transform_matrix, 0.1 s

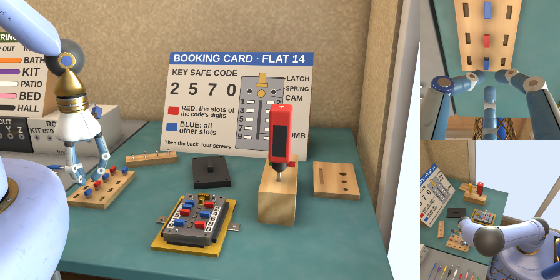R 421 52 833, 0 -1 -100, -46 -89 1, 18, tips 0 -17 146, 14 8 147, -15 8 147. Base. Camera -249 -402 1197, 90 23 -36, 24 -97 -4
matrix: 0.887 -0.461 -0.005 0.421 -0.461 -0.887 -0.008 0.052 -0.001 0.009 -1.000 0.833; gripper: 0.018; thumb: 0.000 -0.017 0.146; index: 0.014 0.008 0.147; middle: -0.015 0.008 0.147
base: 0.000 0.000 0.000

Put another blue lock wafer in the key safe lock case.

matrix: 0.869 -0.495 -0.003 0.422 -0.495 -0.869 -0.010 0.058 0.002 0.010 -1.000 0.821; thumb: 0.000 -0.017 0.147; middle: -0.014 0.008 0.146
